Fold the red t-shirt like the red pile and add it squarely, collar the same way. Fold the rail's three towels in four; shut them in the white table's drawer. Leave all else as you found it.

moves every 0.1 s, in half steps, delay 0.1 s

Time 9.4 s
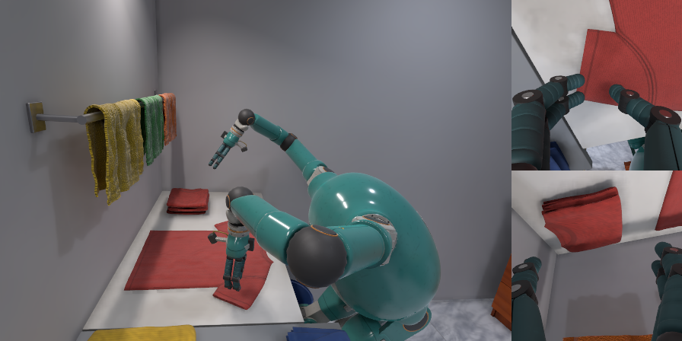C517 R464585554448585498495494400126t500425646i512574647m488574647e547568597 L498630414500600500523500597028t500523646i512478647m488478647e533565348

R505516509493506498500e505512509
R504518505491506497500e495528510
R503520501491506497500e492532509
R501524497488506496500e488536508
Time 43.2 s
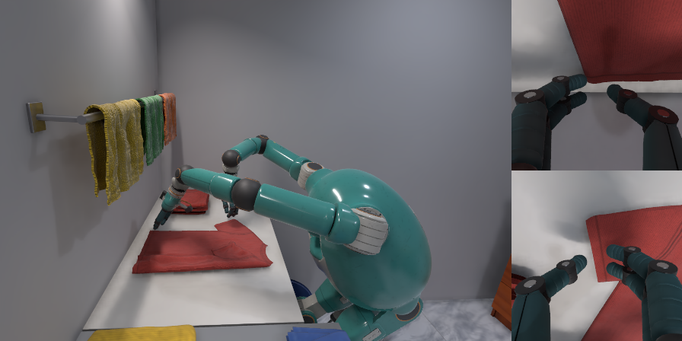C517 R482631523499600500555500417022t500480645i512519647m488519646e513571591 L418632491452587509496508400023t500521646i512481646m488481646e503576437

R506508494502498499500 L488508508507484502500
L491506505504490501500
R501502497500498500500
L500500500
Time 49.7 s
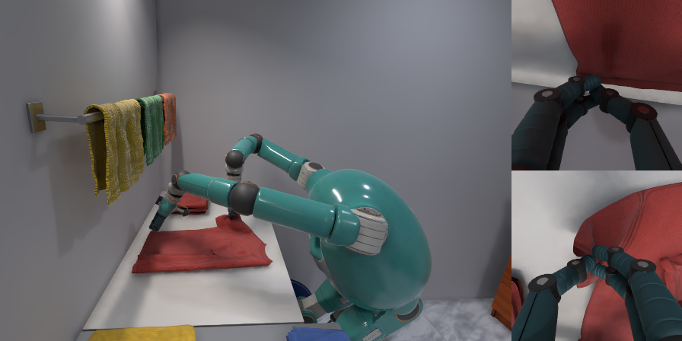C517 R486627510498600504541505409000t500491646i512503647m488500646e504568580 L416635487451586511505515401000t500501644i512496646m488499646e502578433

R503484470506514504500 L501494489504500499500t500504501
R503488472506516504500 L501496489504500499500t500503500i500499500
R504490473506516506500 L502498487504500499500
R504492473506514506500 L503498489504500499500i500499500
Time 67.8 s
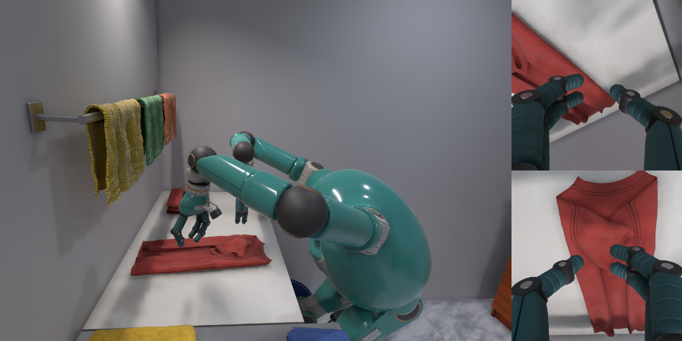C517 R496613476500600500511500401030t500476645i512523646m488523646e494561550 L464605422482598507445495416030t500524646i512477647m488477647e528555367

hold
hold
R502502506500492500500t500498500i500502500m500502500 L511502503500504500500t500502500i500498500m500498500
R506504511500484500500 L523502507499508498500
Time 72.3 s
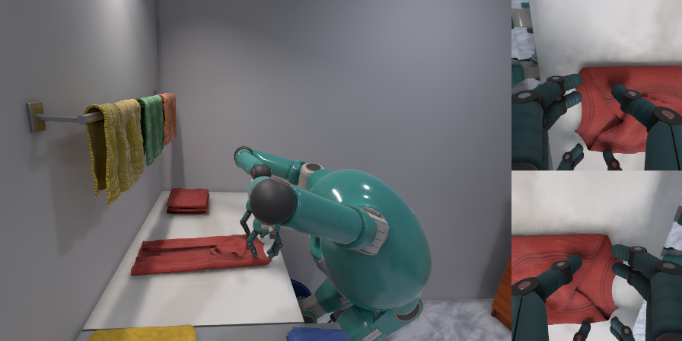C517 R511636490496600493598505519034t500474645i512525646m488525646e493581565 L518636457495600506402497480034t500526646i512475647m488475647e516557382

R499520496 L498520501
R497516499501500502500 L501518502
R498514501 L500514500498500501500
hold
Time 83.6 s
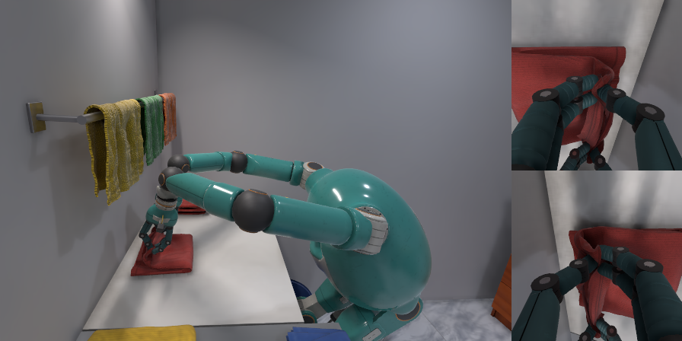C517 R427624473474596492594527519000t500493646i512507647m488508647e487580536 L433624440473596502406474480000t500509646i512494646m488494647e507568392

R523472505501500496500 L523472505500500494500e510476499
R527472506500500494500 L527472506500500494500
R532472506500500494500 L531470504500500494500
R532470506503500495500e506478513 L534468506501500496500
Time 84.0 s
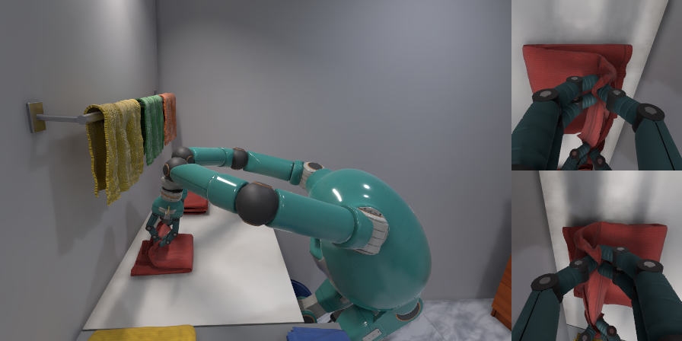C517 R433618474478597492595524519000t500493646i512507647m488508647e488577538 L439618441477597502405478480000t500509646i512494647m488494647e509563391

R536472507502500493500e506474513 L537470505501500496500
R540472508500500494500e506480519 L538470506500500494500
R540474508500500494500e503490516 L540472508500500494500
R540476508500500494500e503492516 L542474507500500494500
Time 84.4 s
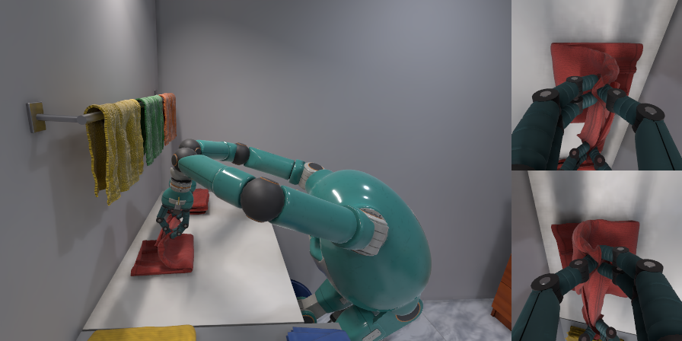C517 R442612475481598493596520519000t500493646i512507647m488508647e489573542 L447611443481598503404482480000t500509646i512494647m488494647e511559389

R543484509502500493500e503492516 L542482507500500494500
R541488510e504494518 L540486508501500496500
R539490508501500496500e507490521 L539488508501500496500
R538488506e506490517 L538490506501500496500
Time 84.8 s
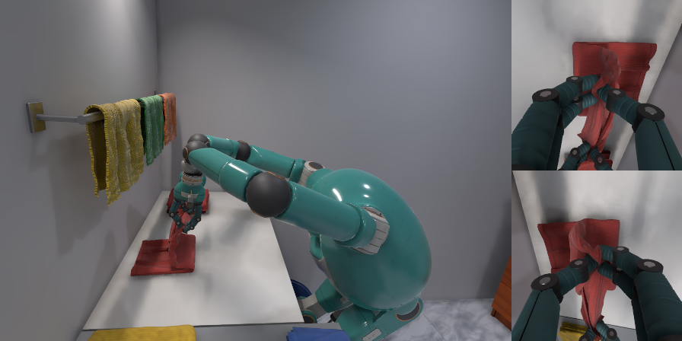C517 R451609477485599493597516519000t500494646i512507647m488508647e490571546 L456607445484599503403485480000t500509646i512494647m488494647e514555387

R536488507501500496500 L536488507501500496500
R534492508 L535490505
R532494506 L534494506
R529494505499500498500 L532496506501500497500
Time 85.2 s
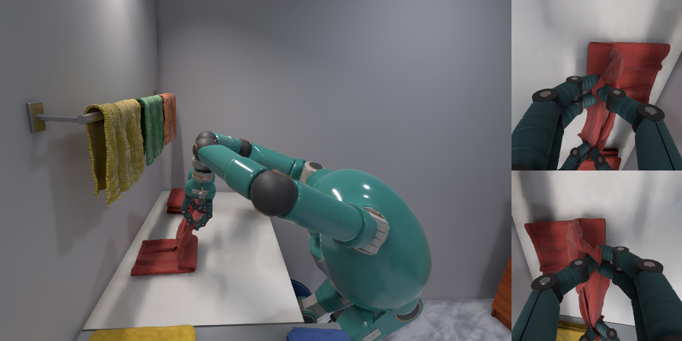C517 R459606479487599494597514519000t500494646i512507647m488508647e491569549 L464605446486599503403487480000t500509646i512494647m488494647e516554384

R527496506501500496500 L529496505501500496500
R527498506 L527496504
R525500506 L525498504
R523498505499500498500 L523500505499500498500
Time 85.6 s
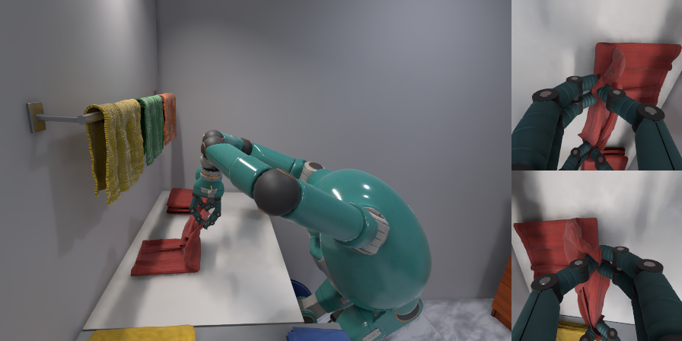C517 R465606480489599494597512519000t500494646i512507647m488508647e491569552 L471604447488599504403489480000t500509646i512494647m488494647e518552383

R514498504 L514500504
hold
R500502500
hold
hold
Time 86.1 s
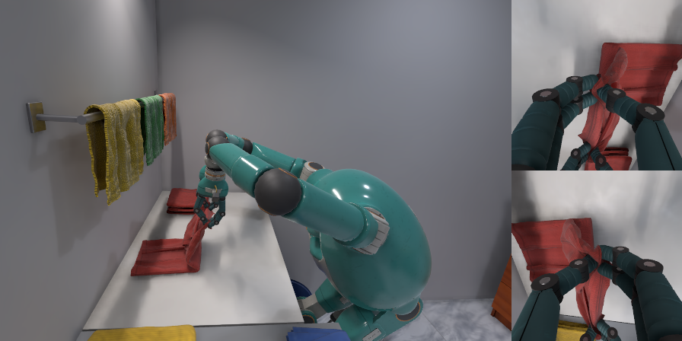C517 R467605481490599493597511519000t500494646i512507647m488508647e492569554 L473604448489599504403490480000t500509646i512494647m488494647e518552382

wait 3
R511500503 L511500501
R523500505 L524500503
R527500506 L531500504502500499500
R532502506501500497500 L534502506501500497500
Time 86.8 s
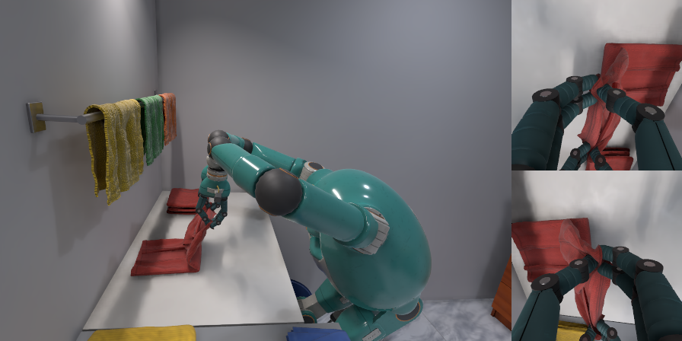C517 R470606481490599493597511519000t500494646i512507647m488508647e492569555 L476605448489599504403490480000t500509646i512494647m488494647e519552381

R536504507 L536504507
R539506508 L540506508
R541508510499500498500e508494516 L543508509499500498500e511488494
R543510509 L545510508
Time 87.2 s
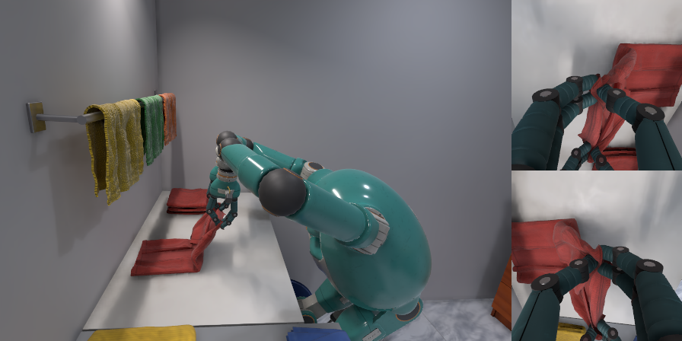C517 R478606483491599494598510520000t500494646i512507647m488508647e493569557 L484605450490599504402491480000t500509646i512494647m488494647e521551380

R540514508501500497500 L542512507501500497500
R536516507 L538516506
R534518506 L532520506
R529520505499500498500 L529520505499500498500
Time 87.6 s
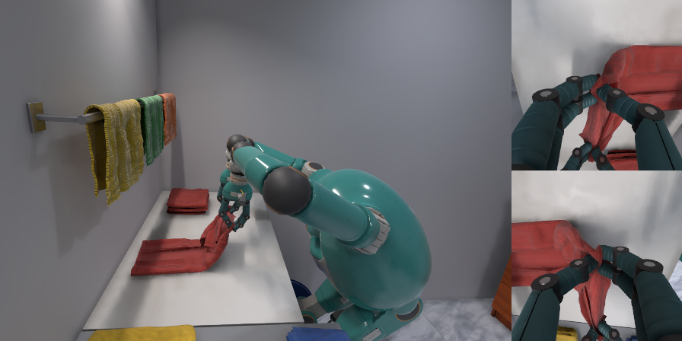C517 R486609484492600494598509520000t500494646i512507647m488508647e494569560 L493608452491600504402492480000t500509646i512494647m488494647e522550378

R525518504 L525518504
R518516504501500497500 L520516504
R511510503 L511508503
hold
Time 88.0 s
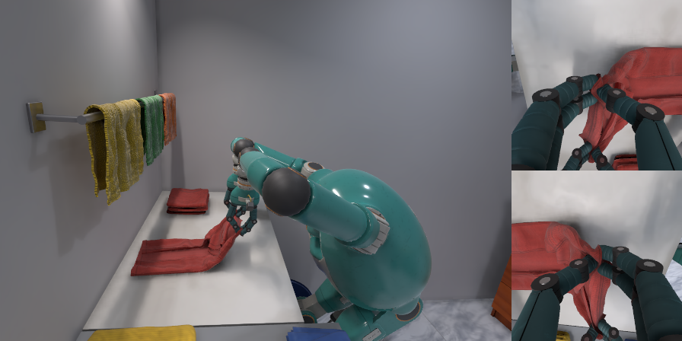C517 R492613485493600494598508520000t500494646i512507647m488508647e494571562 L498612453492600504402493480000t500509646i512494647m488494647e522550378

R500500500 L500500500
hold
hold
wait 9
R491498499 L491498497499500498500
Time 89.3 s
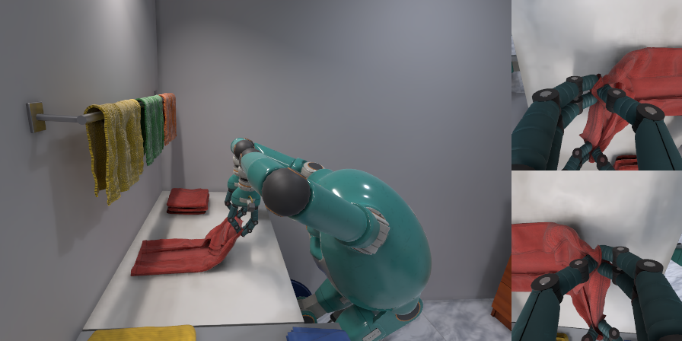C517 R492614485494600494598507520000t500494646i512507647m488508647e494571562 L499613453492600504402493480000t500509646i512494647m488494647e522550378

R482498496 L482498496
R477500495499500498500 L477500495
R475500496 L475498496
R475498496 L475498496
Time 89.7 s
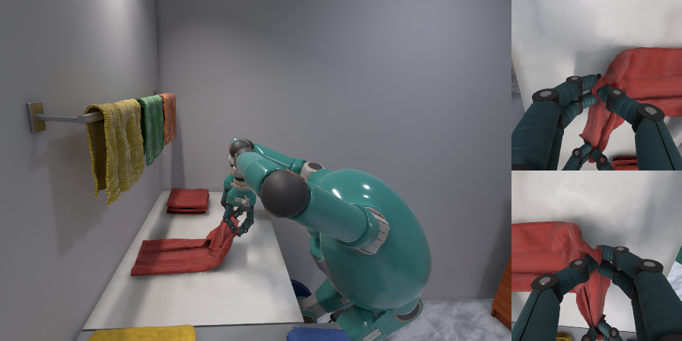C517 R489614485494600494598507520000t500494646i512507647m488508647e493571561 L495612452493600504402494480000t500509646i512494647m488494647e521551378

R475498496 L473498494502500499500
R473498494 L472500492501500497500
R471498495e498498494 L470498493
R468500494501500497500e497498492 L466500494
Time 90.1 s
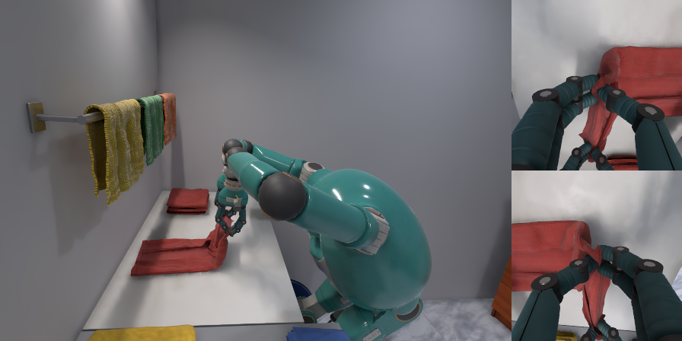C517 R483613483495600494598506520000t500494646i512507647m488508647e493572559 L489612451494600505402495480000t500509646i512494647m488494647e520553378

R466500492 L464500493
R464500493 L461502492499500498500
R460500494 L460500492
R460502492500502500500 L460502492e493500511
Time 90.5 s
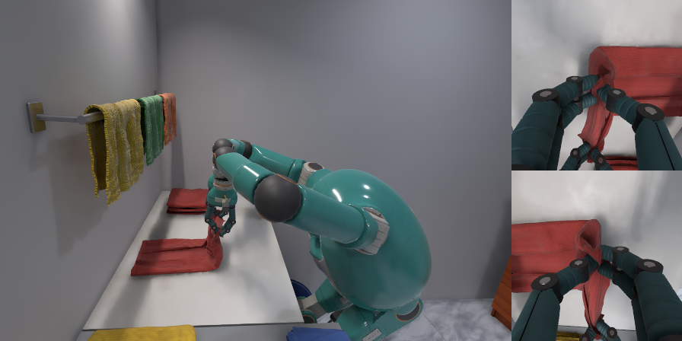C517 R475613482496600495598505520000t500494646i512507647m488508647e492572556 L481612449495600505402496480000t500509646i512494647m488494647e518554380

R460504492499500498500 L460502492500500500500
R458504493 L457502491
R458504493500500500500 L457506491499500498500
R459506490 L457508491
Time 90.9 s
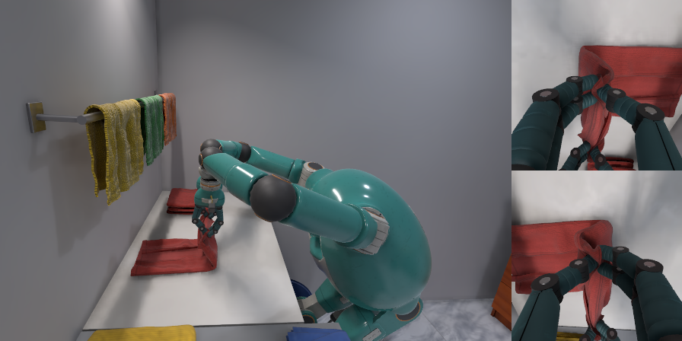C517 R466614480497600495598504520000t500494646i512507647m488508647e490574553 L471613447496600505402497480000t500508646i512494647m488494647e516556382

R459512490500500500500 L457512491500500500500
R460516492499500498500 L459516490
R462518494 L459520490500500500500
R464520493 L461520492
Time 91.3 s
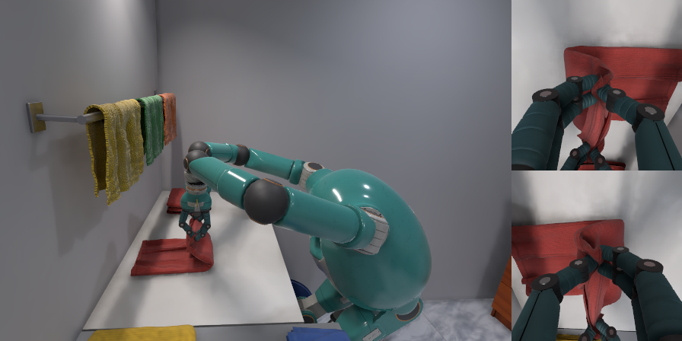C517 R457616478499600494598503520000t500494646i512507647m488508647e489575547 L462616445497600505402498480000t500508646i512494647m488494647e513559385

R468522492500500500500e494506481 L466522492501500497500
R471520495e496502482 L470520493
R473520494 L473522494
R475520496500500500500 L475522496
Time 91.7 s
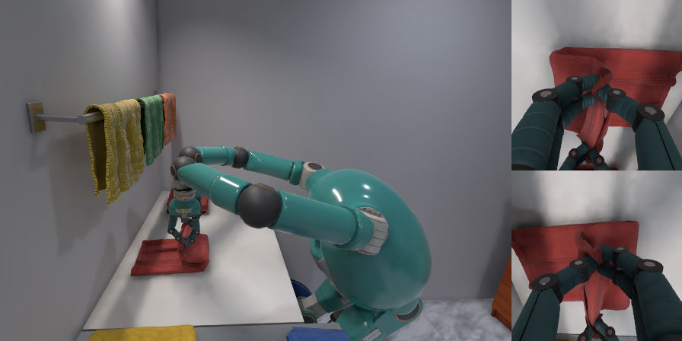C517 R450621477499600494598502520000t500494646i512507647m488508647e488577543 L455620444498600505402499480000t500508646i512494647m488494647e510563389

R480522496 L479522494500500500500
R482522496 L482522496
R482520497502500499500 L482522497
R484520497 L484520497500500500500
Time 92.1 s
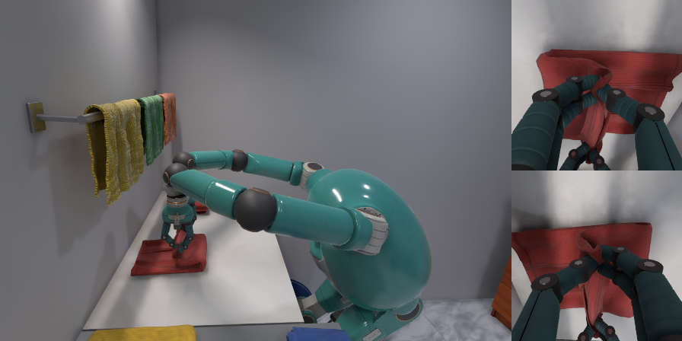C517 R445626476499600495598502520000t500494646i512507647m488508647e487580540 L450625443499600505402500480000t500508646i512494647m488494647e508566391

R487520498 L486522496
R487520498 L487522498
R489518497499500498500 L489518497499500498500
R493510498 L495510497
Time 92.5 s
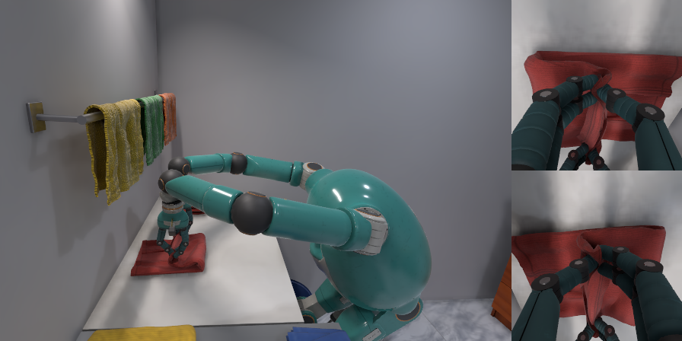C517 R442630475500600495598501520000t500494645i512507647m488508647e487582537 L447630442499600505402500480000t500508646i512494647m488494647e506569392

L497504499
hold
hold
hold
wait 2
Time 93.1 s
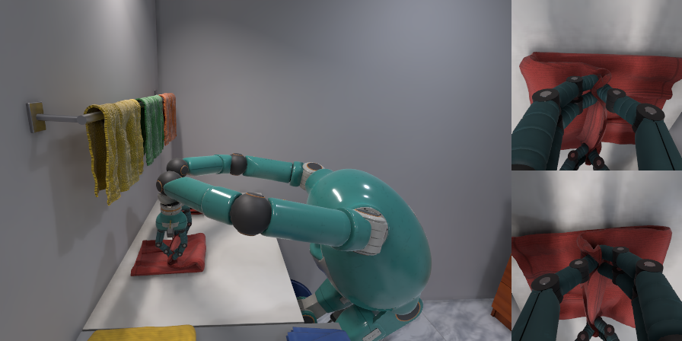C517 R442631475501600495598500520000t500494645i512507647m488508647e487583536 L446631442500600505402501480000t500508646i512494647m488494647e506570393

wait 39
R496500499501500502500 L497500499501500502500
R493500498 L492500496
R491502497499500503500 L490502495499500503500
R486502496499500503500 L490502495499500503500
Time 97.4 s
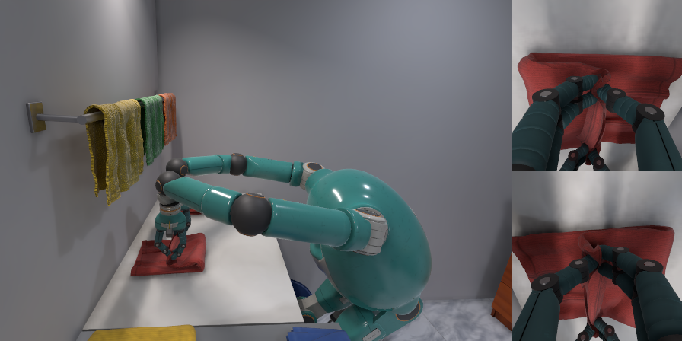C517 R441631474500600495598501520000t500494645i512507647m488508647e487583535 L445631442499600505402500480000t500508646i512494647m488494647e506570393

R486500496499500504500 L488500496499500504500
R484500495 L485500494499500504500
R484500497499500504500 L485500494499500504500
R482502497499502504500 L485500494499500504500
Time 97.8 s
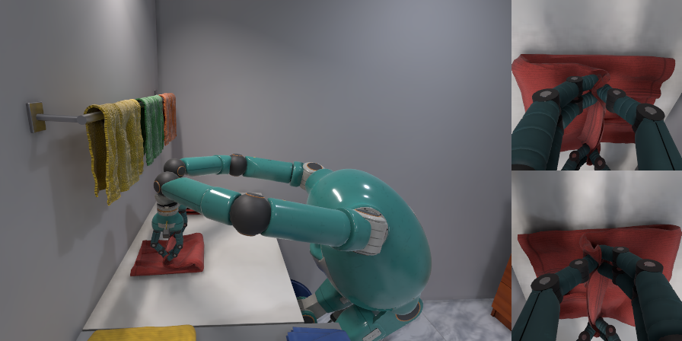C517 R437631473497600494598504520000t500494645i512507647m488508647e487583533 L443631441496600505402497480000t500508646i512494647m488494647e506571394

R484500497499500504500 L485500494
R488500496 L487500494499500503500
R489500497501500502500 L491502497499500504500
R489502499 L492500496
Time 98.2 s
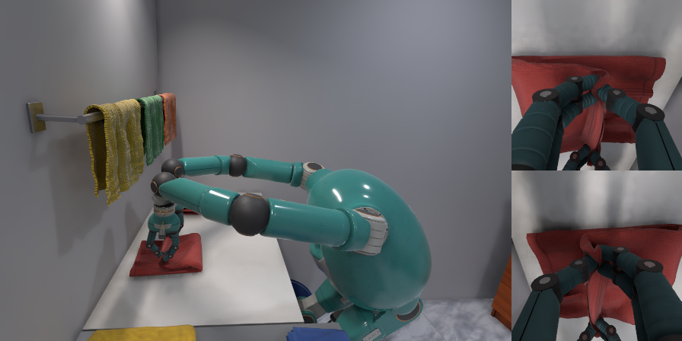C517 R434631473495600494598506520000t500494645i512507647m488508647e487583531 L440631439493600504402494480000t500508646i512494647m488494647e505571395

R494500500501500502500
R497500499
R500500500 L500500500
hold
Rt500528482i500478488m500477488 Lt500472483i500521488
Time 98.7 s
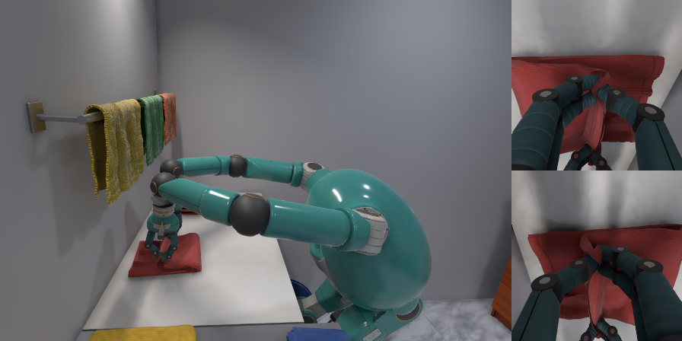C517 R433631472494600494598507520000t500494646i512507647m488508647e487583530 L439631439492600504402493480000t500509646i512494647m488494647e505571394

Rt500518489i500487493m500486492 Lt500482489i500512493m500514492
R500498500t500497497i500504498m500503498 L498498501t500502497i500495498m500496498
Rt500482500i500516500m500516500 Lt500516500i500482500m500483500
R498498501499500503500t500479500i500518500m500518500 L500498500t500518501i500480501m500480500
R498496501t500481501i500515501m500516501 L500496500501500502500t500517501i500483501m500483500
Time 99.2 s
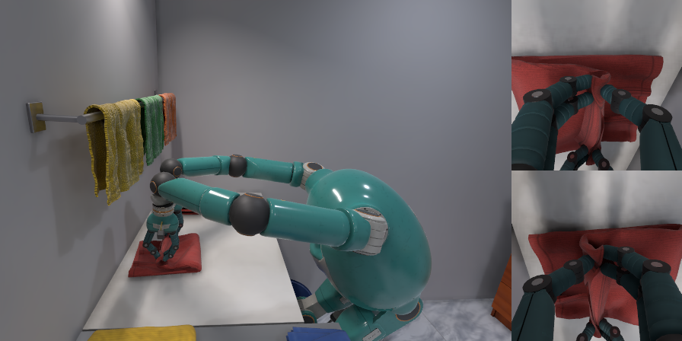C517 R433631472494600494598507520014t500484645i512516646m488516646e487583530 L439631439492600504402493480015t500517645i512485646m488485646e505571395

Rt500493500i500506500m500507500 L498496501t500507500i500493500m500493500
R499496498m500502500 L498496501t500501500i500499500
R499496498t500502500m500499500
R499496498501500502500 L498496501
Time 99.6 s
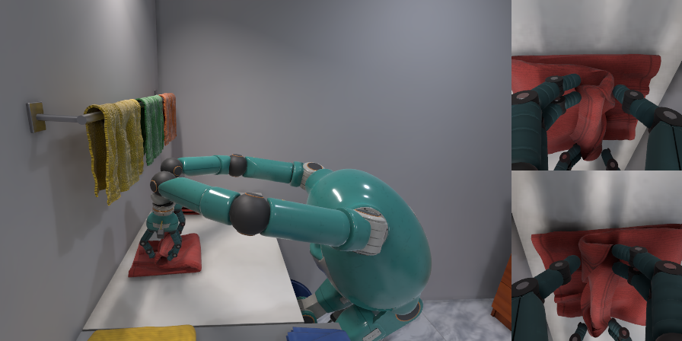C517 R433630472493600494598508520036t500472645i512525646m488526647e487582530 L438630439492600505402493480036t500527645i512474647m488474647e505571394

L498496501499500503500
R498498501 L500498500
R498496501 L499498498
R497492499499500504500 L497494497501500502500
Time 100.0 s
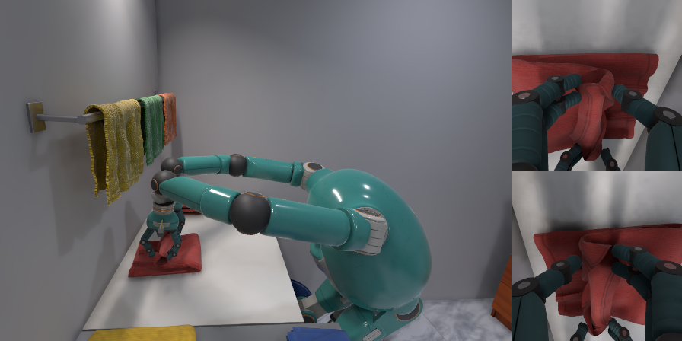C517 R432630472492600494598509519034t500474645i512525646m488525647e487582530 L438629439490599504402491480035t500526646i512475647m488474647e505570394

R496490499498500507500 L497488497500500506500
R496484501499500509500 L497484497499500511500
R497480503499502511500 L497480497499500511500
R498476501500502513500e505480522 L499476496497500511500
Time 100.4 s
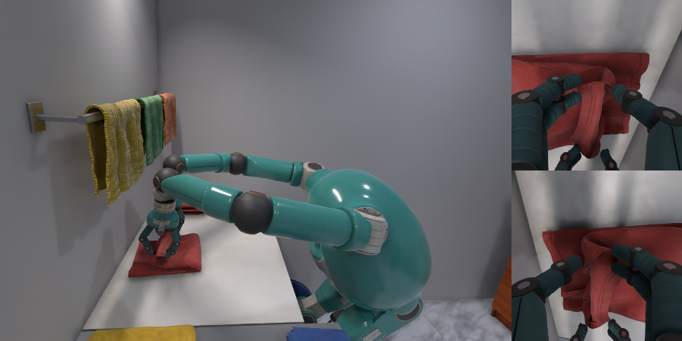C517 R431627472486599493597515519034t500474645i512525646m488525647e487581532 L437627438485599504403486480035t500526646i512475647m488474647e506569393

R501472502498500513500 L501472496498498513500e512476485
R505468503497500511500 L506468498500498513500e515474482
R508466504499500511500 L510466499499500511500e517474482
R510468505499500511500 L514468498499500509500
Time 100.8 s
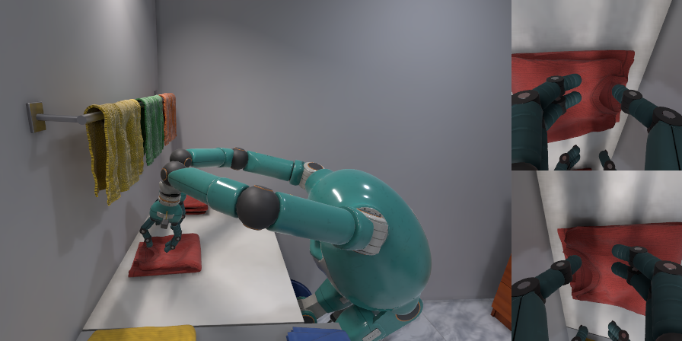C517 R432620473477597492595524518034t500474645i512525646m488525647e488577537 L438620438476597503405477480035t500526646i512475647m488474647e509564389

R513472506499500509500 L516470497499500509500
R515474506498500507500 L516474499499500509500
R512478504500500506500 L514478498500500506500
R508488504 L508488499
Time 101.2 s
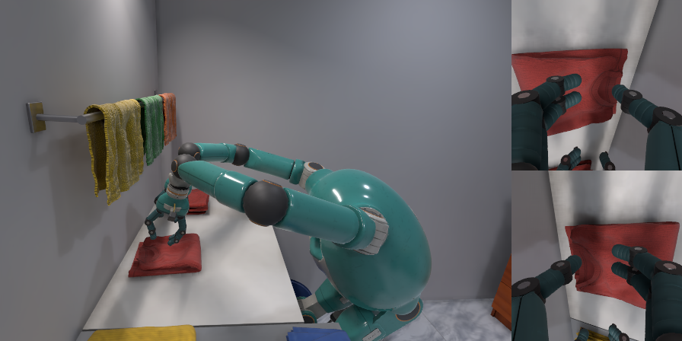C517 R434614474470595491593531518034t500474645i512525646m488525647e489574542 L441614437469595502407470480035t500526646i512475647m488474647e513560385

R503496501
hold
L500500500
R502500499t500495500i500505500m500505500 L503498497499500503500
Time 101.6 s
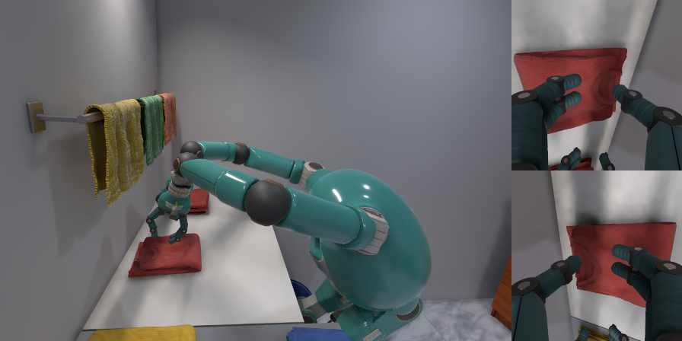C517 R435613474470595492593531518034t500474645i512525646m488525647e489573543 L442613437469595502407470480035t500526646i512475647m488474647e514559384

R509500497t500494500i500506500m500506500 L516492486498500507500
R516502492 L530486475499500511500
R520502491502500499500 L535482467498498513500
R524502490 L539480464499498515500
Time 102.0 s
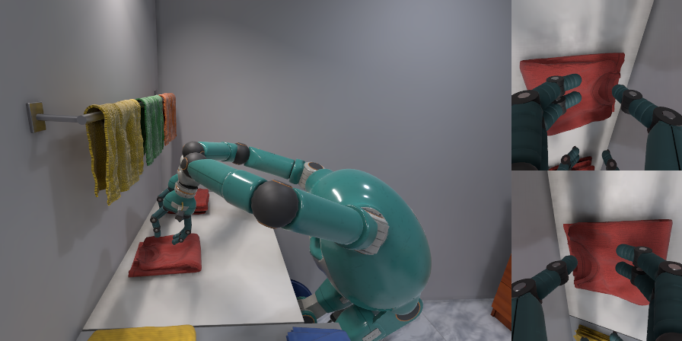C517 R437613473470595492593531518045t500468645i512530646m488530647e489573543 L446611434463593501409464480035t500526646i512475647m488474647e517557379

R526502489501500497500 L541476463497500518500
R525504487 L544472460498500520500
R527504487 L549468458498500520500
R529506486502500499500 L551462458497500522500
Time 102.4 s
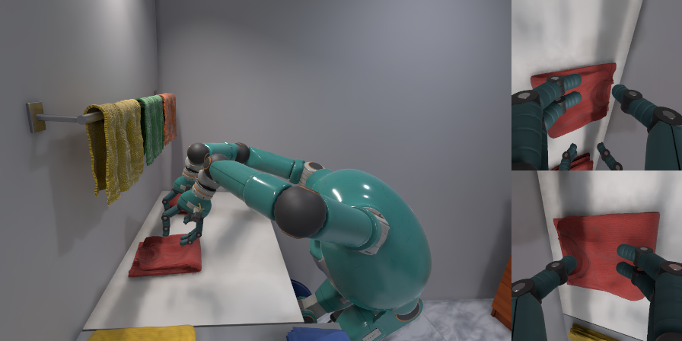C517 R443614471471595493594530519046t500468645i512531646m488531647e489573542 L455605425450587499415451480035t500526646i512475647m488474647e528555367

R529508486 L551456458496498525500
R528510484503498497500 L551452458496498525500
R527512485 L552450460496500527500
R525512486 L549448463497498528500
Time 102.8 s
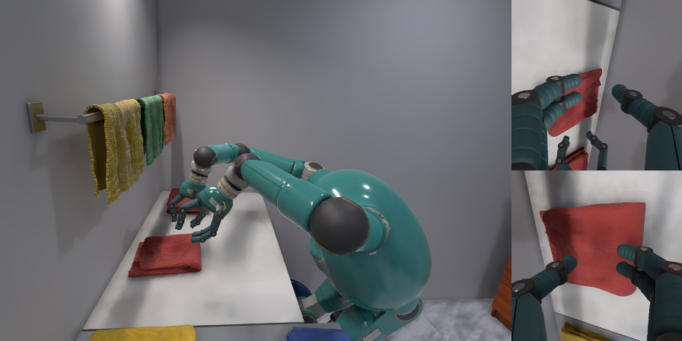C517 R449615468472596494594529520046t500468645i512531646m488531647e489573541 L466594416434575496426435482035t500526646i512475647m488474647e542555356

R523514486501500497500 L546442466497498530500
R520514485 L542440469496500533500e560524465
R518518485503500497500 L539440472496500531500e554524472
R515520487 L536442475497498528500e549518477
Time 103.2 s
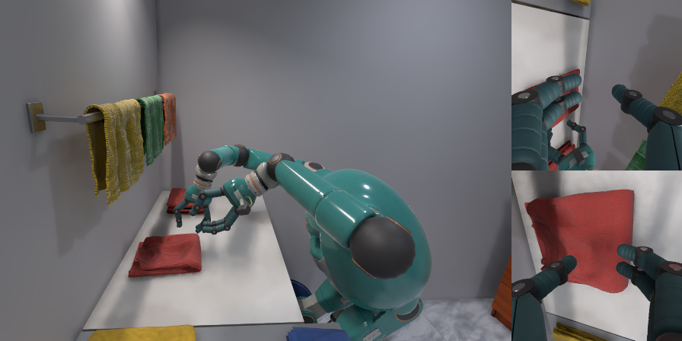C517 R454618464473596495594527520046t500468645i512531646m488531647e488574539 L476581408418557494444419483035t500526646i512475647m488474647e557559347

R513522489501500497500 L532442481497498528500e542516482
R512522492 L526446483496498525500
R506518494 L519458487497500518500
R504514494501500497500 L513468494498500513500e509512495
